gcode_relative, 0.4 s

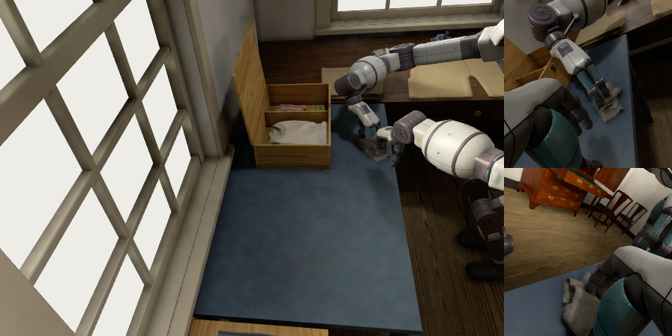R 652 20 29, -8 11 -99, -52 84 14, 73, tips 21 11 153, 30 104 155, 6 105 155. L 606 215 109, 0 0 -100, -47 88 0, 50, tips 21 -23 153, 30 -94 154, 5 -93 154. Base. Camera 829 1408 1156, 18 -72 -67, -98 -14 -11

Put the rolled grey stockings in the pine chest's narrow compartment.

T1 G91 G1 X1.2 Y-2.4 Z0.1 A1.0 B0.8 C0.0 S45.9
T1 M100 (thumb) 0.0 12.9 0.0
T1 M100 (index) 0.0 -13.6 0.0
T1 M100 (middle) 0.0 -14.2 0.1
T2 G91 G1 X0.0 Y0.0 Z0.0 A0.0 B0.0 C0.0 S50.5
